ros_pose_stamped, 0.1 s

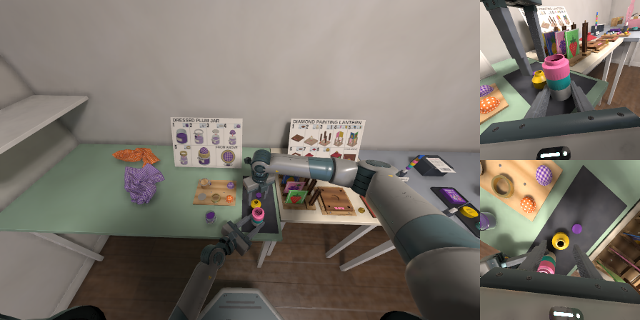R 545 -73 70, 0 0 -100, 43 -90 0, 68. L 466 -74 19, 67 -67 -31, -71 -71 0, 50. Base. Camera 135 0 747, 70 1 -71, 1 -100 0
right_pose: {position: {x: 0.5447, y: -0.0726, z: 0.0704}, orientation: {x: -0.975, y: -0.221, z: -0.002, w: 0.001}}
right_gripper: {position: 0.0681}
left_pose: {position: {x: 0.4660, y: -0.0742, z: 0.0187}, orientation: {x: 0.747, y: -0.309, z: 0.543, w: 0.225}}
left_gripper: {position: 0.0502}
base: {forward: 0.0000, left: 0.0000, turn_left: 0.000}

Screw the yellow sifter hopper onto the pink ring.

right_pose: {position: {x: 0.5456, y: -0.0729, z: 0.0525}, orientation: {x: -0.975, y: -0.221, z: -0.002, w: 0.001}}
left_pose: {position: {x: 0.4660, y: -0.0742, z: 0.0187}, orientation: {x: 0.747, y: -0.309, z: 0.544, w: 0.225}}
left_gripper: {position: 0.0410}
base: {forward: -0.0001, left: -0.0002, turn_left: 0.000}
